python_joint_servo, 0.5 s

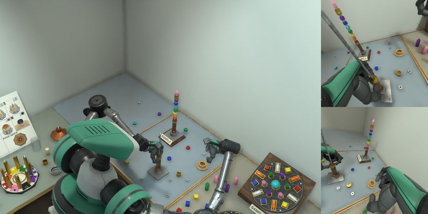R joints 94 50 -45 85 101 -89 -4, 585 -194 966, -22 22 -95, 70 71 0, 24, tips 17 20 106, 17 74 108, 6 44 74, -10 40 66, -21 40 59. L joints 117 34 -88 132 60 -96 125, 460 4 869, 11 -29 -95, -92 -38 1, 13, tips 17 -27 107, 17 -67 108, 6 -44 74, -10 -40 66, -22 -39 59. Torso joints 109. Base. Camera -414 -885 2257, 54 55 -64, 74 -68 4
right.servo_j([1.647, 0.866, -0.791, 1.491, 1.765, -1.551, -0.072])
right.gripper.move(0.024)
right.move_thumb(0.017, 0.020, 0.106)
right.move_index(0.017, 0.074, 0.108)
right.move_middle(0.006, 0.044, 0.074)
right.move_ring(-0.010, 0.040, 0.066)
right.move_little(-0.021, 0.040, 0.059)
left.servo_j([2.040, 0.600, -1.540, 2.312, 1.042, -1.667, 2.179])
left.gripper.move(0.013)
left.move_thumb(0.017, -0.027, 0.107)
left.move_index(0.017, -0.067, 0.108)
left.move_middle(0.006, -0.044, 0.074)
left.move_ring(-0.010, -0.040, 0.066)
left.move_little(-0.022, -0.039, 0.059)
torso.move(0.109)
base.move(0.000, 0.000, 0.000)

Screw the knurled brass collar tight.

right.servo_j([1.651, 0.865, -0.791, 1.491, 1.765, -1.553, -0.070])
right.gripper.move(0.025)
right.move_thumb(0.017, 0.019, 0.107)
right.move_little(-0.021, 0.040, 0.060)
left.servo_j([2.037, 0.711, -1.537, 2.341, 1.051, -1.478, 1.936])
left.gripper.move(0.000)
left.move_thumb(0.018, -0.031, 0.104)
left.move_index(0.019, -0.060, 0.106)
left.move_middle(0.006, -0.044, 0.071)
left.move_ring(-0.010, -0.040, 0.063)
left.move_little(-0.021, -0.040, 0.057)
torso.move(0.108)
